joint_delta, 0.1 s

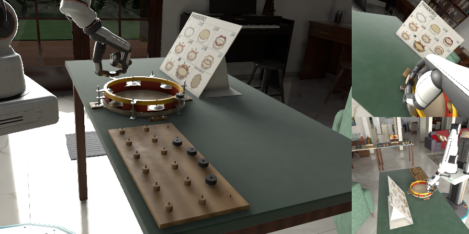R joints -25 6 141 -96 22 112, 494 147 60, 0 0 -100, 99 -12 0, 10, tips 25 44 154, 25 86 156, 9 63 90, -14 60 80, -31 59 73. Torso joints 489. Base. Camera -146 -936 426, 61 69 -38, 76 -64 6

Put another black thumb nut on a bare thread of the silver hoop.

R500506501480500521490t501504499i500497499m500500501r500500500l501500500 B500500500
